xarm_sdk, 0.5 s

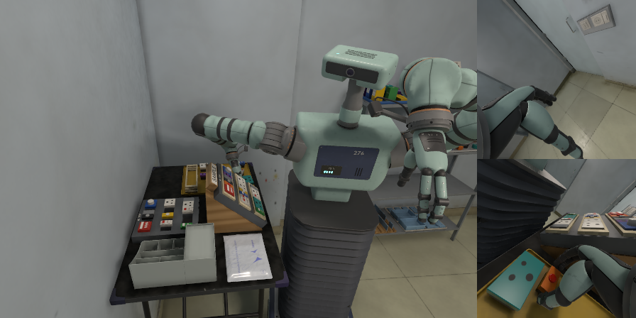R -196 -387 37, -4 17 -98, 97 22 0, 55, tips 12 5 104, 18 73 105, 4 73 105. L 533 -7 502, 0 0 -100, -100 0 0, 81, tips 13 10 103, 18 -89 104, 3 -90 105. Base. Camera 956 -258 783, -88 -10 -47, -12 99 1
right.set_servo_cartesian([-196.0, -387.1, 37.3, -179.8, -10.0, 102.9])
right.set_gripper_position(582)
right.move_thumb(12.3, 5.2, 104.1)
right.move_index(17.5, 73.0, 105.0)
right.move_middle(3.5, 73.0, 104.8)
left.set_servo_cartesian([533.5, -6.8, 502.2, 179.9, -0.1, -90.0])
left.set_gripper_position(850)
left.move_thumb(12.7, 10.3, 103.3)
left.move_index(17.8, -89.0, 104.3)
left.move_middle(3.4, -89.5, 105.3)
base.move(0.0, 0.0, 0.0)

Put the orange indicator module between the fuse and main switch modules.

right.set_servo_cartesian([-194.5, -387.1, 36.1, -179.8, -10.0, 102.9])
right.set_gripper_position(288)
right.move_thumb(12.4, 12.1, 104.1)
right.move_index(17.5, 65.0, 105.5)
right.move_middle(3.6, 64.3, 104.9)
left.set_servo_cartesian([533.5, -6.6, 502.2, 179.9, -0.1, -90.0])
base.move(0.1, -0.2, 0.0)
